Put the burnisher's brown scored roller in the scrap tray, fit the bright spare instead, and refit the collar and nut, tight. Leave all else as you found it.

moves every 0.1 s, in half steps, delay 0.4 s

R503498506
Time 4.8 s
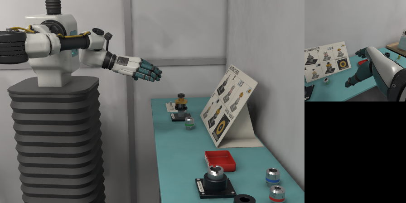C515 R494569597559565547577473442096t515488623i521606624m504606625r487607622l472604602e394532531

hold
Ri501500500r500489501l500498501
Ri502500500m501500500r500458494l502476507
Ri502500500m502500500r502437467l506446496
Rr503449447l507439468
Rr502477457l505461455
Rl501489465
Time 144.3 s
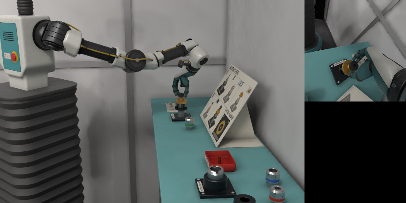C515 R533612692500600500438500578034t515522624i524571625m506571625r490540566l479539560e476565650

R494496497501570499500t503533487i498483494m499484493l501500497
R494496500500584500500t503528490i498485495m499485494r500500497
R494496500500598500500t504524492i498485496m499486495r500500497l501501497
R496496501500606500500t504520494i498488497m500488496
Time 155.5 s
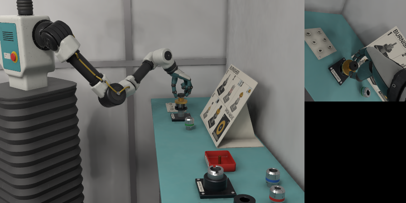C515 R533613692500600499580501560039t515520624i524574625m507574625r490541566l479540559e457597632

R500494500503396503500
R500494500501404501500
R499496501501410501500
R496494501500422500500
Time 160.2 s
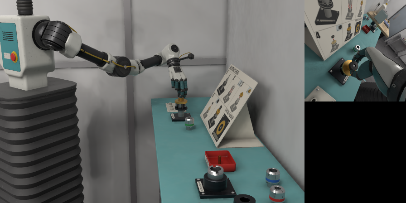C515 R533613692501600500518500402027t514525624i524568625m507568625r490543556l478542551e460570675

Rt502507498i499496499m500496499
R497496500500496500500t500502500i500499500m501499500r500500499l500501500
R497496500500486500500t500498500i500501500m501502500r500500501l499500501
R496496501500460500500t500496500i500503500m500504500r500500501
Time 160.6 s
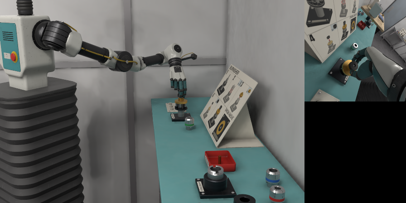C515 R533613692501600500514500401027t515526624i524569625m506568625r490542557l478542552e460567676

R496496501500436500500t500495500i500505500m500505500
R494498500500416500500
R494496497500402500500i500502500m500502500
R494496497499392501500r500498503l501500501
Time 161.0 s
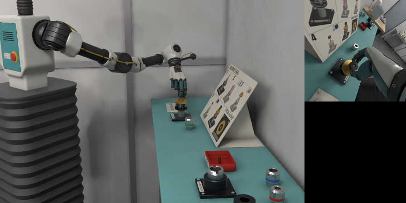C515 R533612692501600500525500403031t514524624i524570626m507570625r490542557l477542552e459572674

R494494497499388499500t501499500r500499505l502497503
R496496498499386499500r500499503l501499503
R497496497500386500500r500500502
R499496499500386500500r500500502l500500502
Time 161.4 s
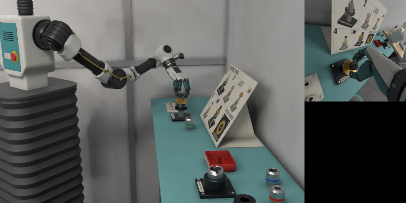C515 R533613692500600500577501436038t514520624i524574626m506574625r490542558l477542552e451590663

R497496500500386500500
R497496500501386501500r500500502l500500502
R497496500501386501500r500500502l500500502
R497496500501386501500
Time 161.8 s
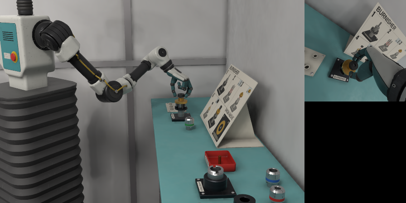C515 R533613692500600499600500507039t515519624i524574626m506574625r490541562l478540556e451598646

R497494500501388501500r500500502
R500494500503390503500r500499501l500500501
R500494500503390503500
R500494500503394503500
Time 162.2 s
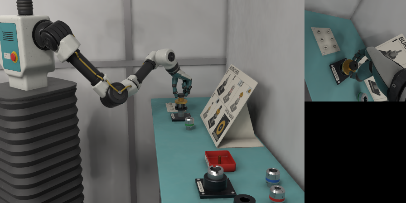C515 R533613692501600498566501575039t515519624i524574626m506574625r490541565l478540558e459595628

R500494500501402501500l501499501
R499494501501408501500
R496494501500420500500
R496494501500432500500
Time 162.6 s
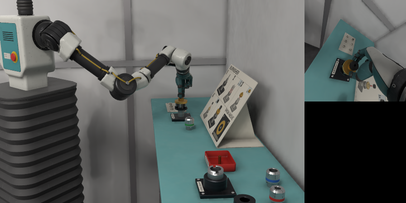C515 R533613691500600499499501600039t515519624i524574626m506574625r490540566l478540559e469584630

R494494500500450500500
R493494498500472500500
hold
hold
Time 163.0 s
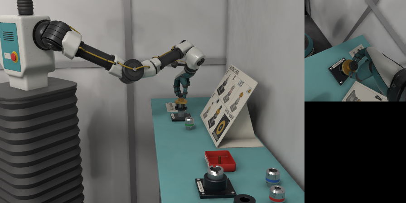C515 R534613692500600500447500585039t515519624i524574626m506574625r490540566l479539560e475570646

hold
R496496498500502500500t500505500i500495500m500495500
R496496501500506500500
R497496500500510500500i500494500m500495500
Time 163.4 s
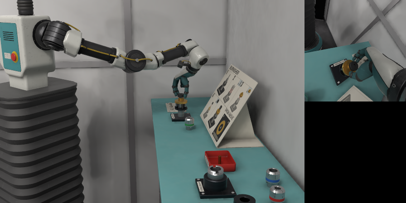C515 R533613692500600500437500578039t515519624i524574626m506574625r490540566l479539560e477564650

R496496498500516497500t500499500i500499500m500499500
R496496498500536497500t501510498i499495499m500495498r500501499l500500499
R494496497500554500500t502523494i498488497m499489496r500500497l500500497
R494496497501568501500t503532489i498484495m499485494l501500497
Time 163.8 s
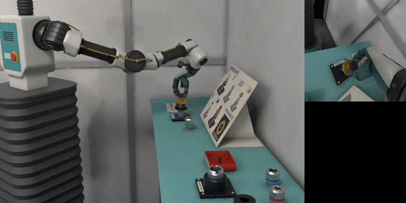C515 R533613692500600500440500580030t515523624i524569626m506569625r490540566l479539560e476565649

R496496498500582500500t504528490r500500497
R494496500500598500500t504523492i498486496m500487495r500500497l501501497
R494496500501608499500t504518495i498489497m500490497
R494496500501612499500t503515497i499491498m500492498r500500497l500500498
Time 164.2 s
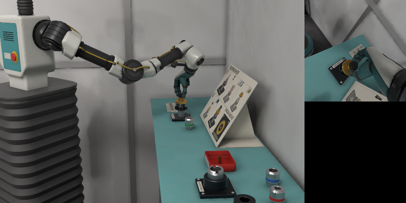C515 R533613692500600499462501592026t514526624i524568625m506568625r490540564l479539558e474574642

R493496501501612499500t503511497i499492498m500493498r500500497l500500498
R496496501500612500500t502508498i499494498m500494498l500500498
R496496501500612500500t503505499i499495499m500495499r499501498l500501498
R496496501499614499500t503505499i499496499m500496499
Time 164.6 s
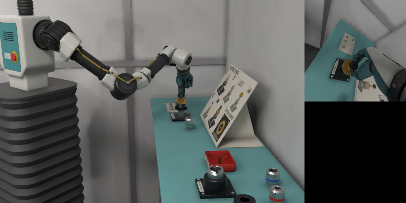C515 R533613692500600499535500594026t514526624i524568625m506568625r491540560l479540555e465589625

R496496501499614499500t503509498i499494499m500494498l500501499
R496496501499614499500t502510498i499493499m500493498r500501499l500501499
R496496501497614500500t502511497i499492498
R496496501497614500500m500493498r500501499l500501499
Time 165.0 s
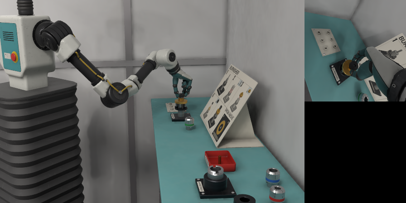C515 R533613692500600501589500545028t515525624i524568625m506568626r490540558l479540552e455598635

R496496501497614500500t501510498i499493498m500494498r500501499
R494496503497612500500
R494496503499610501500t502512498m500494498r500501499
R497496503499604501500
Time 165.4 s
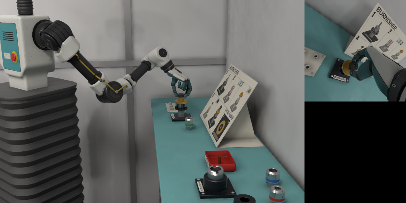C515 R533613692500600501596500471027t515525624i524568625m506567625r490541557l478541551e450596654

R496496501499594501500
R496496501499580501500t502511498i499494499
R496496501499554501500t502509498i499495499m500495498
R496494501499526501500t502508498
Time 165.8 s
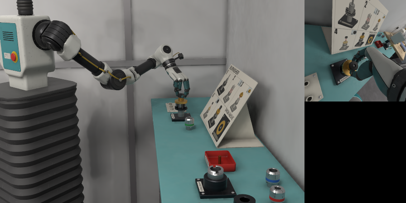C515 R533613692500600501552501414027t514525624i524567625m506567625r490542556l478542551e455582669

R496496501499508501500t503507499i500496499m500496499
Rt503506499r500500501l500500501
Rt503508499i499495499m499495499
hold
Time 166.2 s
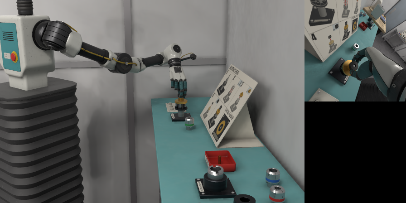C515 R533613692500600500515500401027t514525624i524568626m507568625r490543556l478542551e460568675

Rt501506499i499497499m500496499
R496496501500496500500t500501500i500499500m501499500
R496496501500486500500t500498500i501501500m501502500
R497496500500462500500t500496500i501503500m500503500
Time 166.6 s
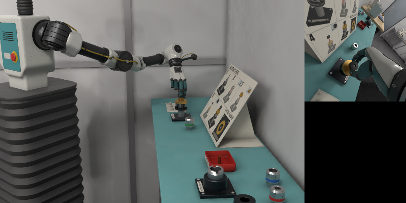C515 R533613692500600500514500401028t515525624i524568626m506568626r490542557l478542552e460567676

R496496498500438500500t500494500i500505500m500506500
R496496498500418500500t500496500i499505500r500500503l501498503
R494496497500404500500i499503500r500499504l500499502
R494496497501396499500m500500499l501498505
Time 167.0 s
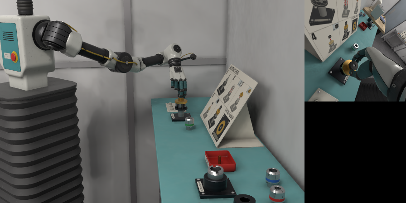C515 R533613692500600500525500403032t515523624i525571626m507570626r490542557l478542552e459572674

R494496497500392497500r500497504l500500503
R497496497499392499500i500499500r500498504l500500503
R499496499499390499500l500500502
R497496500500390500500r500500502
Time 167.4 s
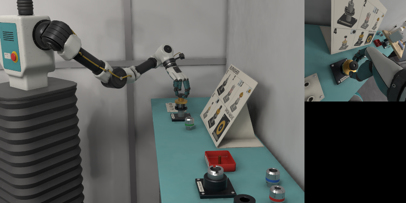C515 R533613692499600500570501428040t515520624i524575626m507575626r490542560l478541554e453585667

R497496500500392500500r500500502
R496496498501392501500l500500501
R497496500501392501500r500501501
R497496500501392501500
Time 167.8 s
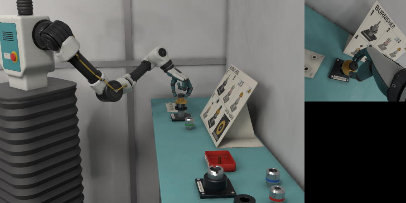C515 R533613692500600499600500503039t515519624i524574626m507574625r490539564l478540558e450598647

R499496499501392501500l501499501
R499496499501392501500
R499494499501392501500
R500494500501400501500
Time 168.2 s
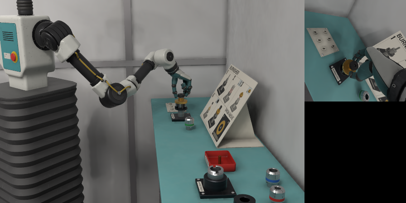C515 R533613692500600499572500569039t515519624i524574626m507574625r490540566l478540559e458596630

R500494500501414501500
R499494501501440501500
R497494500501470501500
hold
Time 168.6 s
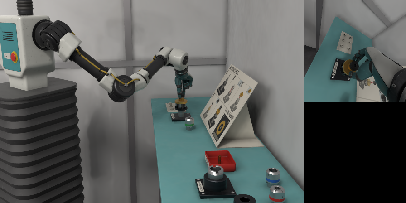C515 R533613691501600499510501600039t515519624i524574626m507574625r490540566l479539560e468586628

hold
R496496498
Rt500506500i500494499m500494500
Rt500511500m500489500
